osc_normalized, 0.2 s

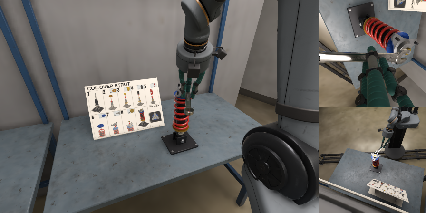R 499 -313 368, 26 -29 -92, 95 23 19, 24. Base. Camera 153 137 646, 64 -57 -52, -66 -75 0

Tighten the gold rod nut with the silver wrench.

[0.007, -0.008, -0.029, 0.000, 0.000, 0.000, 0.79, 0.000, 0.000, 0.000]
